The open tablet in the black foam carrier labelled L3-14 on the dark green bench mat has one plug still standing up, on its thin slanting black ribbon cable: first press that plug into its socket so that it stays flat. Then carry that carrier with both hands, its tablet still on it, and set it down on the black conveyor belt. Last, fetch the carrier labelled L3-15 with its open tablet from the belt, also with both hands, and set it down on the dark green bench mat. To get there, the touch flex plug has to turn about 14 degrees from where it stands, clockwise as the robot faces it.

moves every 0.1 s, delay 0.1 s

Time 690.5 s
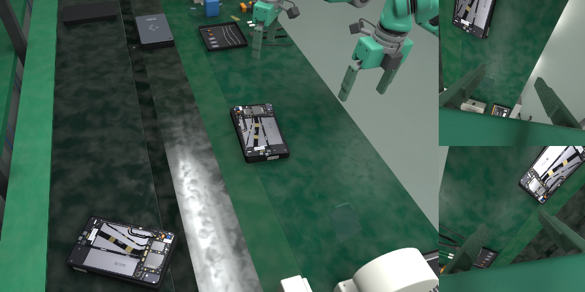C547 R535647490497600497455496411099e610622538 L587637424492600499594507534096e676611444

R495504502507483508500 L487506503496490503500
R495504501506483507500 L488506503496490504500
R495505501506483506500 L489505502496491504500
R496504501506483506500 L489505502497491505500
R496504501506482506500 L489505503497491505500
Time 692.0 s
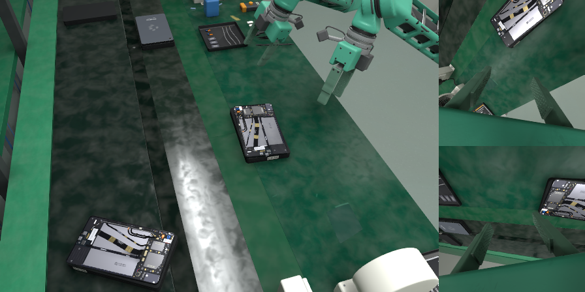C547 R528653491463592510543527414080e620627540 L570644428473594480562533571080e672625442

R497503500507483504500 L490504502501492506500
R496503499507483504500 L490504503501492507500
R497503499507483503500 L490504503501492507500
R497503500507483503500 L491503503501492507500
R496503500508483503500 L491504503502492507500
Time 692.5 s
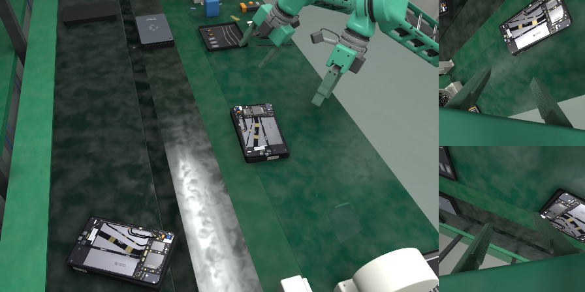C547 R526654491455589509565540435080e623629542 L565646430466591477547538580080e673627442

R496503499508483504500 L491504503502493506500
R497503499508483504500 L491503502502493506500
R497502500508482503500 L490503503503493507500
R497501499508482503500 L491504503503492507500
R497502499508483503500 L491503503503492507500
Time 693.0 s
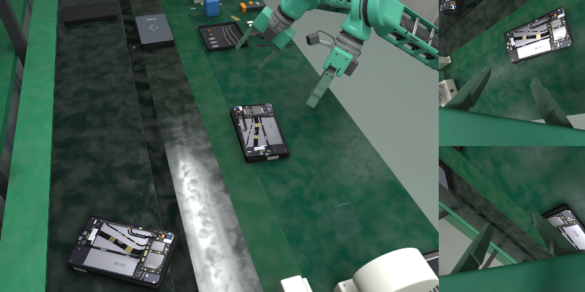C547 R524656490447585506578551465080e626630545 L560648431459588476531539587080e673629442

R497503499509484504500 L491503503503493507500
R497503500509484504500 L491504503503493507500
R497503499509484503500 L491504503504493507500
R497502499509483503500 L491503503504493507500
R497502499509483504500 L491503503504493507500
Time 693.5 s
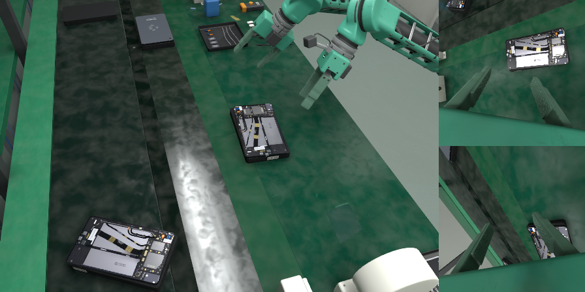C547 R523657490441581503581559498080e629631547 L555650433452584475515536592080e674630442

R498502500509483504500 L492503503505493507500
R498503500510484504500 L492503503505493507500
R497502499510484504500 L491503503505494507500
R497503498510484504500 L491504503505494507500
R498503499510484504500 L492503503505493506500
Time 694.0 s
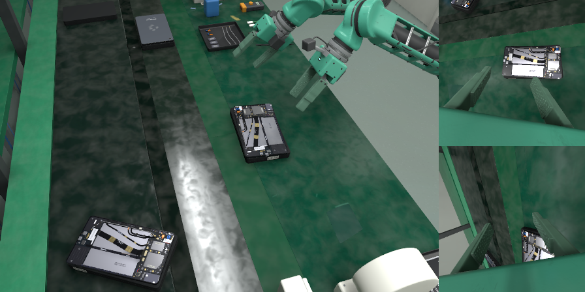C547 R521658489436577498572561532080e632632550 L551652434445580476499529596080e675631442

R498503499510484504500 L492503504505493506500
R497502499510485504500 L492503503505494507500
R497502499510485504500 L491503503506494507500
R498502499511484504500 L492503503506494507500
R498502499511484505500 L492502503506494507500
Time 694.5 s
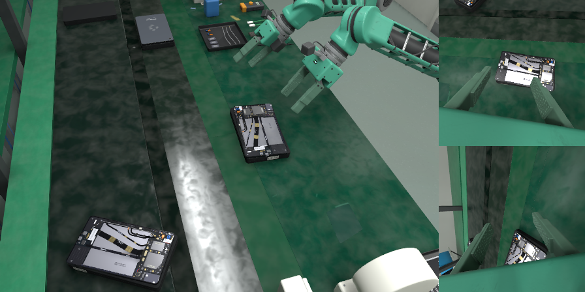C547 R520660489432573494555557561080e634632552 L547654436439576477485518597080e676632442

R497502499510485505500 L492503503506494507500
R498503499511485505500 L492503503507494507500
R498502499511485505500 L492503503507494506500
R498502499511485505500 L492503503507494506500
R498502499511486505500 L491503504507494506500
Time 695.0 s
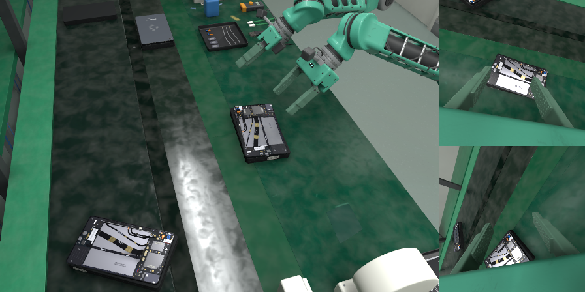C547 R519661488428569488531546583080e637632554 L542655438433571478473504596080e676633442

R497502499511486505500 L492503504507494506500
R498503499511485506500 L492503503507494506500
R498502499511485506500 L493503503507495507500
R498502499512486506500 L493503503508495507500
R498501499512487506500 L493503503508495506500
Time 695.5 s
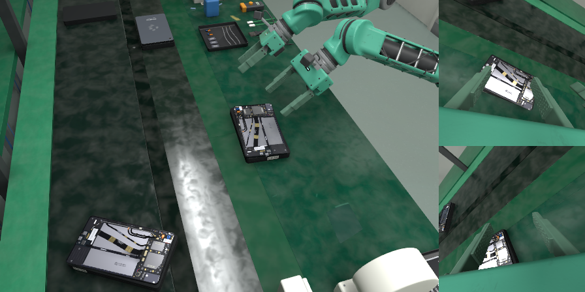C547 R518662488426565483504529596080e639633556 L538657440427566480464488593080e676634442

R498502499512487506500 L491503503508495506500
R498502499512486507500 L491503504508495506500
R498503499512486507500 L492503503508495506500
R498503499512487507500 L493502503508495506500
R498501499511488507500 L493502503508496505500
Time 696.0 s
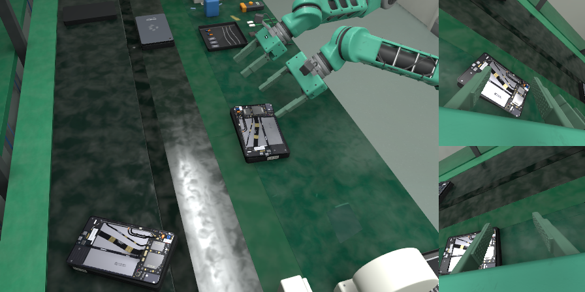C547 R517663487423560478478506597080e641633557 L534658441423561483458471586080e676634442

R498501499510489506500 L494502503507496505500
R499501500508491505500 L495502502506497504500
R499501499505494503500 L497502501504498503500
L498500500
hold
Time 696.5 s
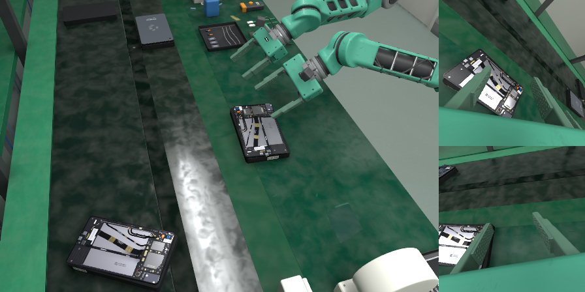C547 R516664487422557475463490592080e642633558 L532659442420557484455459580080e676635442

R500500500500500500500
hold
B500501499
B500509496
B499522491
R501500497 B499537485
B499549479
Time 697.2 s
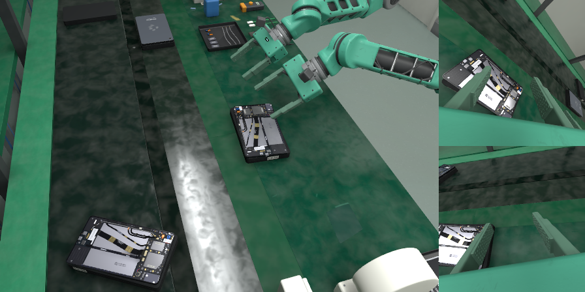C547 R517663486422557476464490593080e644633555 L532659441419557485457459580080e676635438

B499557476
B499560475
B499559475
B499553477
B499544481
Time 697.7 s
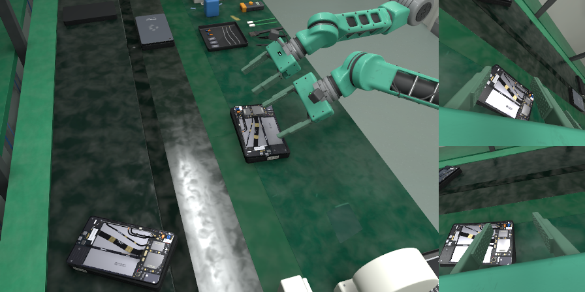C547 R524663468420557482472490595080e656633527 L535659422418557492463459584080e678635408

B499531487
B500516493
hold
hold
hold
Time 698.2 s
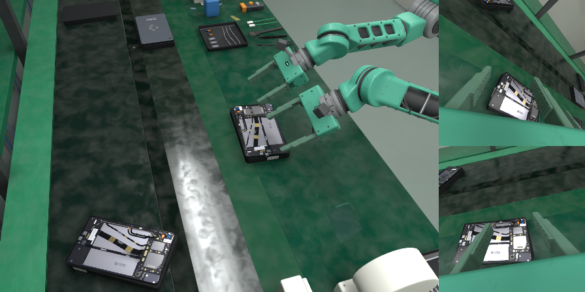C547 R526663460419557486476490597080e661633513 L536659413418557496467459585080e678635393

hold
hold
hold
hold
hold
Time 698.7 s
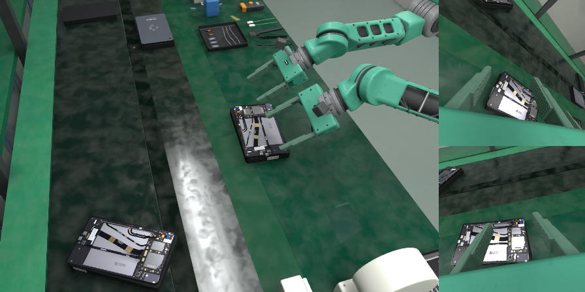C547 R526663461419557486476490597080e661633514 L535659414418557496467459585080e678635394

hold
hold
hold
hold
R496504505 L499502501
R491510510 L497503503
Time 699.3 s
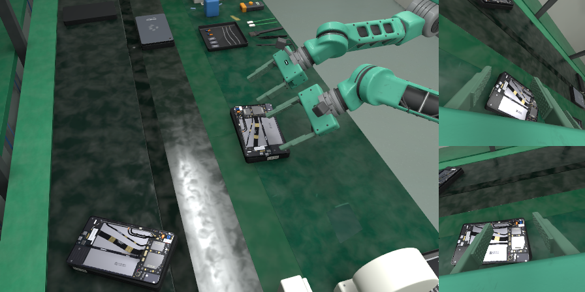C547 R526663461419557486476490597080e661633514 L535659414418557496467459585080e678635394

R490521512 L495505505
R492530510500499500500 L494507506500501501500
R496532506 L494510506
R499528502 L493511506500501501500
R500520500 L492513507
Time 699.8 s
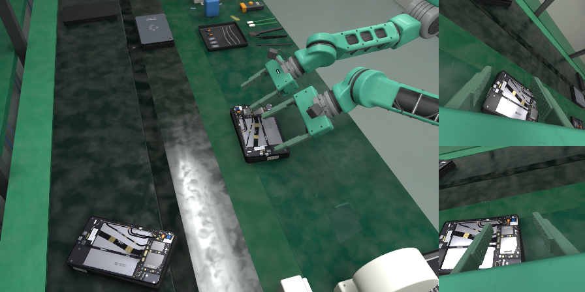C547 R523676465420557485475490596080e660633513 L533663417418556496468459585080e676635394

R499514500 L493515507500501501500
R500509500 L494514507500502501500
R501508501 L496515505
R501506500 L497512503500501501500
R501508500 L498511502500501501500
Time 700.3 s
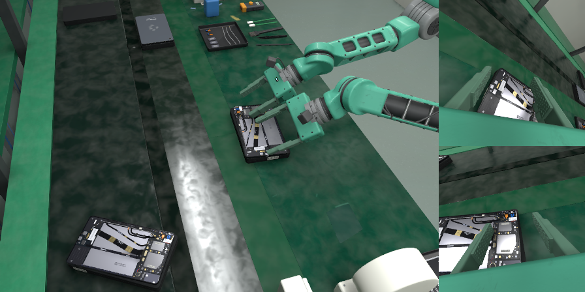C547 R522681465419557485475491596079e659634513 L529670420417555498471459586080e673636395

R502507501 L499509501
R504506501 L500507500500501500500
L500504500
R505505501
hold
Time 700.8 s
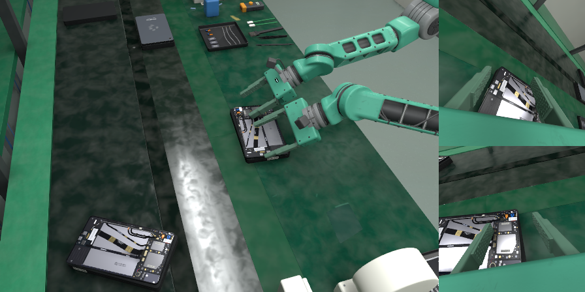C547 R522682465419556485476491597080e660634513 L529673420416555499472458587080e673636395

R506505501
hold
hold
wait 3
L502500501
hold
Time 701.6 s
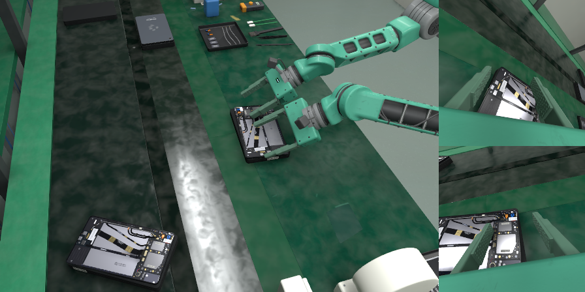C547 R523682465419556485476491597080e660634513 L529673420416555499472458586080e673636395

L502501500
hold
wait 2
R503497501 L501503501
R503490501499501498500 L501505501
R502485500493503498500 L502507501
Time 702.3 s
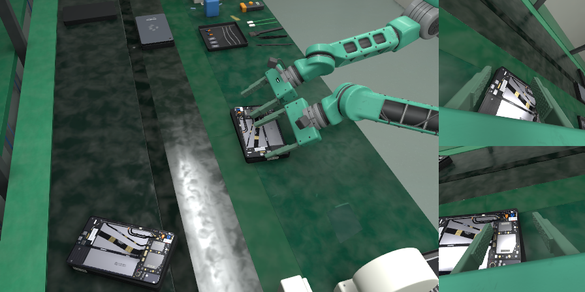C547 R523682465419557485476491597080e661634513 L529674420416555499472458586080e673636395

R500485499488506498500 L500507501500501501500
R499490498485508498500 L500508501
R500496498484508498500 L500509500
R500501498484508498500 L500509501
R500504499484508497500 L500508502500500501500
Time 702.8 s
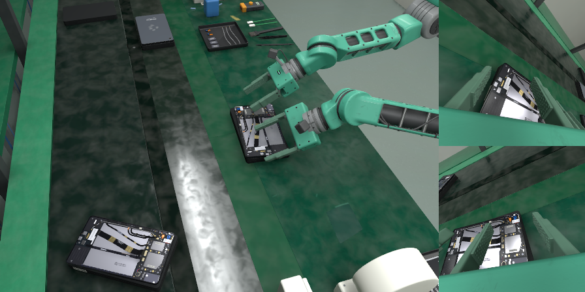C547 R524676465419556482486511598080e662634514 L529678421416554500473458587080e673636395

R499507498484508497500 L500507503
R500509497485508498500 L500506503500501501500
R500510496487507499500 L500505503
R501509495490505499500 L500504503
R501508494494502499500 L499504504
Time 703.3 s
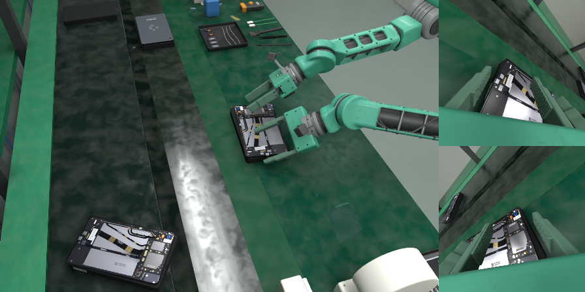C547 R524680464418553478500538593080e662634514 L529681422415553501474458587080e673636395

R501507494 L499503504
R500504495500500500500 L500502503
hold
R501501498
hold
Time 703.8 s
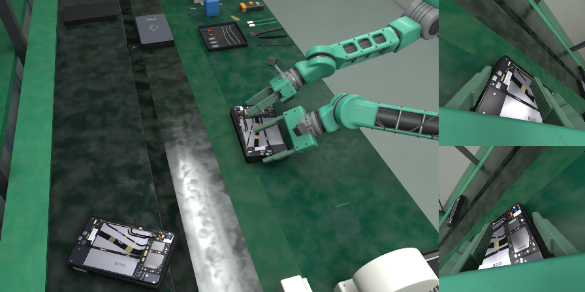C547 R524682462418553478503542591080e661635513 L529682424415553501474458587080e672636395

hold
hold
hold
L499500499
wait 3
R501501496 L500500502
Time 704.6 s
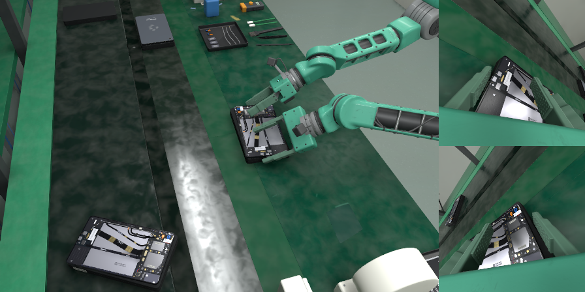C547 R524682461418553478503542591080e661635514 L529682424415553501474458587080e672636395

R501501493 L500500504
R502501491 L499500506
R502501490 L499500507
R502501489 L499500508
R502500490 L499499507
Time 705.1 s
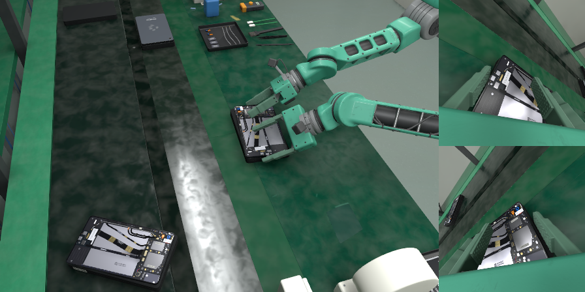C547 R524682460418553479503540591083e661635513 L529682425415553499474459587082e671636395

R501495490 L500494506
R500487491497499499507 L499486505
R496474490 L494473503503501501506
R489466488 L486465501503501501500
R479467482 L476466495
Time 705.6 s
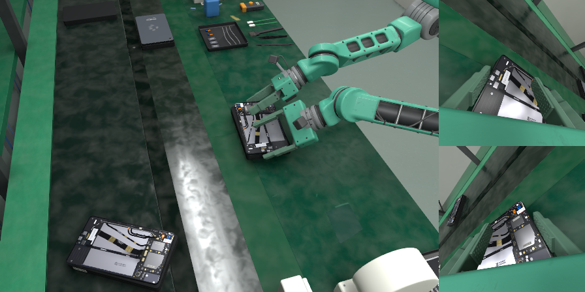C547 R524677459418554479503541591083e660634513 L528677424416554499474459588084e671636395

R472474478 L470474490
R473483478 L470483490502501501500
R479490481 L477490494
R490495487498500500500 L488496500
hold
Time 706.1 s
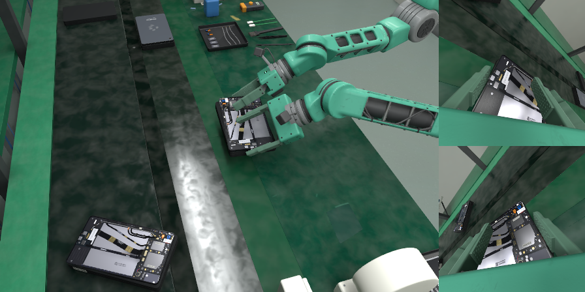C547 R512668452418554479504541591084e649633508 L516668418416554500474460588083e663635397

L499498506503501501500
hold
hold
hold
hold
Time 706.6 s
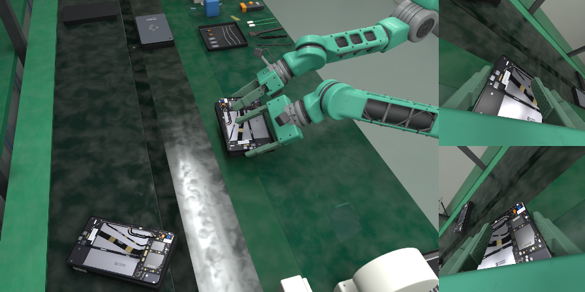C547 R512668452418554480504540591084e648633507 L516668418415553501475459588083e662635397

B503499500
B512498501
B525498502
B538497503
B549496504
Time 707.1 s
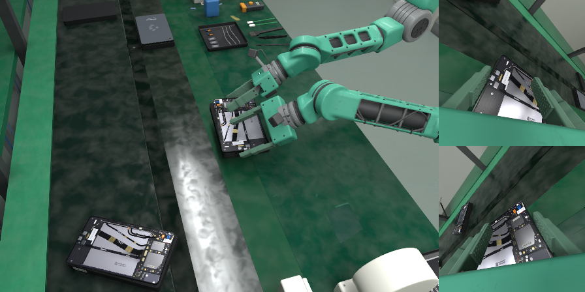C547 R506669452418554480504540591083e643633507 L510669417416554500474459588083e657635397

B558496505
B562496505
R499497493 B564495505
B564495505
B559495505
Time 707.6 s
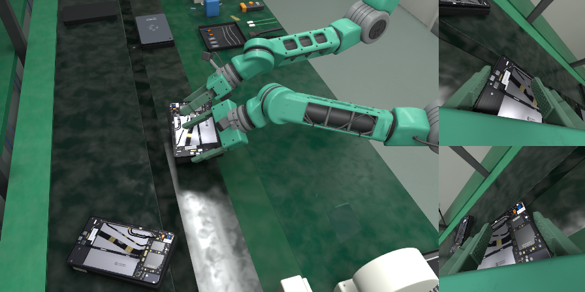C547 R473668447419554478502540591083e612633505 L478668413415553499473459587083e628635396

B552496504
B543497504
B532498503
B520498502
hold
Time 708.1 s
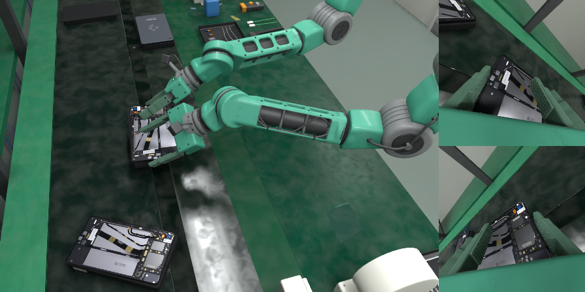C547 R449668443419554477501541591084e585633503 L454668409415553498472459587083e603635394

hold
hold
hold
hold
hold
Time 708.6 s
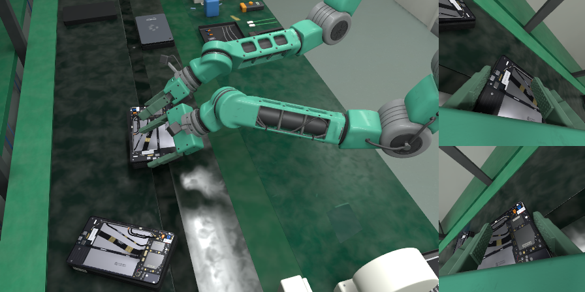C547 R449668443419554477501540591083e583633503 L454668409415553498472459587083e601635394

hold
hold
hold
R491496492 L489497505
R482497491 L479497503
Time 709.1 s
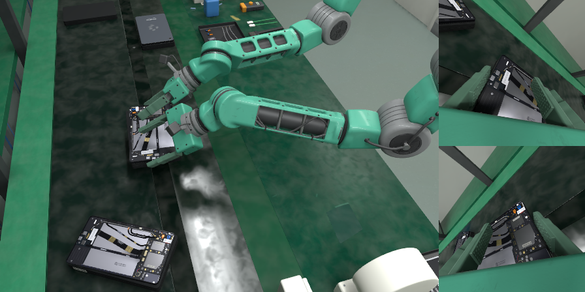C547 R449668443419554477501540591084e583633503 L454668409415553498472459587083e601635394

R468496488 L465496500
R459497487 L457497499
R454500486 L452501498
R454505486 L452505499
R461515487 L458514499
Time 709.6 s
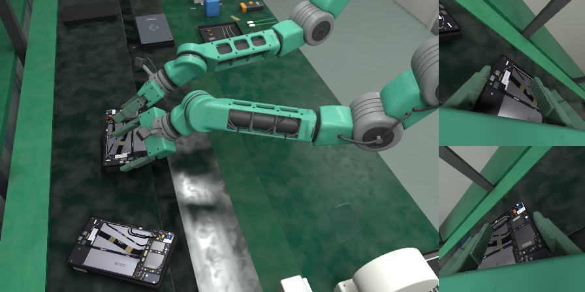C547 R430669440419554477501541591084e569630497 L436670406415553498472459587083e586632395

R470522489 L469523501
R485526491 L483527504
R495521493 L493522505
R500514494 L498514506
R500507493 L498507506
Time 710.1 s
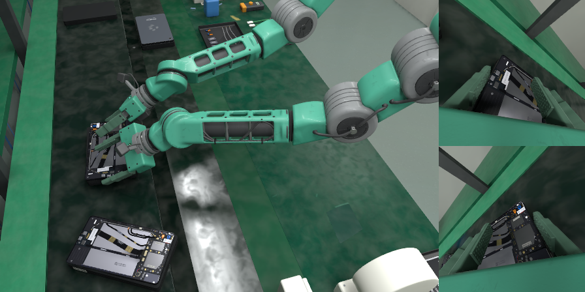C547 R420681438419554477501541591083e555624491 L425681404416553498472459587083e570626396

R500502493 L497501506
L498499506
hold
hold
R499498501 L500497499
R498496509 L501495492
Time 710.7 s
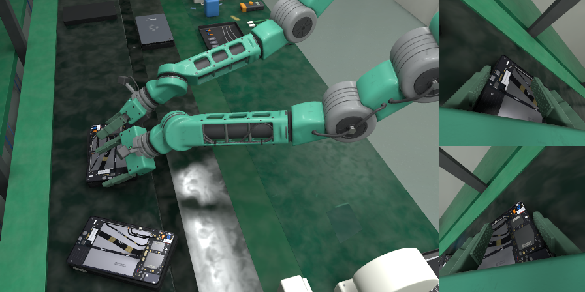C547 R419682438419554477501540591083e554624491 L425682404415553498472459587083e570625396

R497488513498500502500 L501488487501497501500
R496482513499500504500 L502484487500493500500
R496479508499500510500 L502481493500491500500
R495478506500500515500 L501482496500490500500
R497478503499500517500 L501482498500490500500
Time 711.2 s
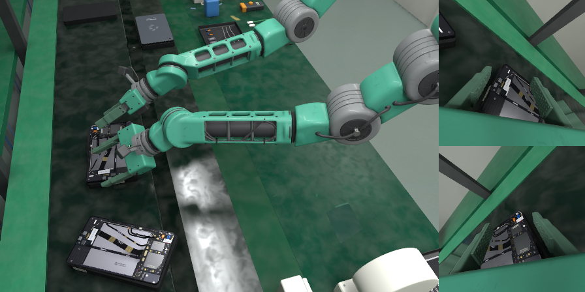C547 R418676443416547475497543590080e557626494 L425676400415553492466457584080e572626396

R496476502499499517500 L501481499501490500500
R497478502498498515500 L501482501500491500500
R497479502498497513500 L501483502500492500500
R497480502498496511500 L501483503500493500500
R497480501499495509500 L501483504500494500500
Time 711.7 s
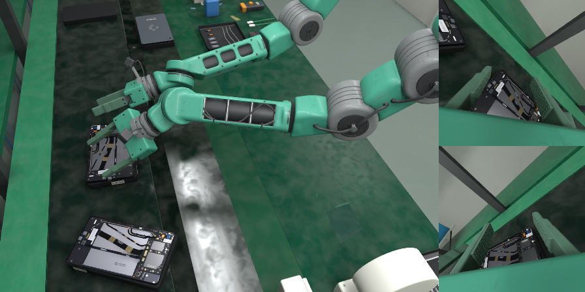C547 R416665444407523472484542589080e561629496 L426667399418553479453457577080e572626398

R497482502499495507500e497490503 L501484504500494500500e498499503
R497486503500495505500e498491502 L501486504500495500500e497498504
R497485503500495504500 L501488505500495500500
R496483502501493504500 L502486506500494500500
R495479504501492503500e487461502 L503481509500493500500e497499504
